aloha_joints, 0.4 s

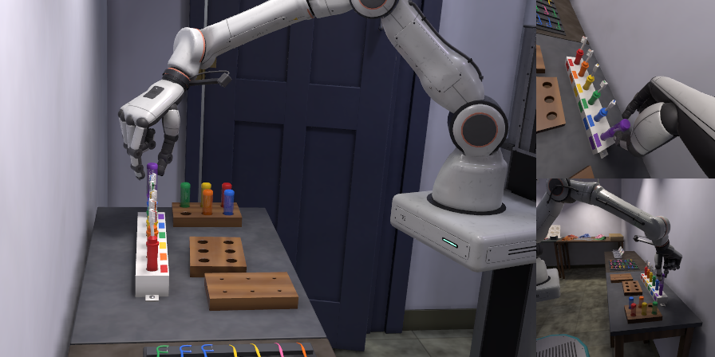R joints 37 37 79 27 60 -100, 688 -305 153, 3 0 -100, 92 39 3, 16, tips 22 43 175, 22 96 178, 9 64 91, -15 60 82, -32 58 74. Torso joints 487. Base. Camera 1148 1167 588, -43 -86 -28, -90 44 6
[0.642, 0.648, 1.377, 0.480, 1.041, -1.749, 0.12, 0.022, 0.043, 0.175, 0.022, 0.096, 0.178, 0.009, 0.064, 0.091, -0.015, 0.060, 0.082, -0.032, 0.058, 0.074, 0.487, 0.000, 0.000, 0.000]

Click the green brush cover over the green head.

[0.665, 0.594, 1.345, 0.411, 1.134, -1.728, 0.21, 0.022, 0.033, 0.176, 0.021, 0.100, 0.178, 0.009, 0.062, 0.100, -0.015, 0.057, 0.090, -0.031, 0.058, 0.082, 0.488, 0.000, 0.000, 0.000]
